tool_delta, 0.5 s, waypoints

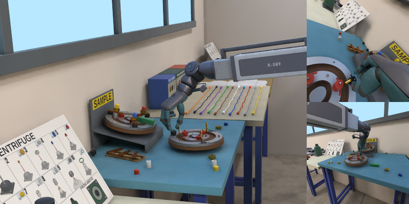R 58 443 1613, 0 100 0, -91 0 -41, 19, tips 15 31 122, 24 66 123, 7 64 123, -8 31 78, -18 32 70. Base. Camera 1369, -1 21 98, 100 4 0

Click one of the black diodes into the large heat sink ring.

R500500500500500500483t500509500i500493500m500488500r500500499l500500501
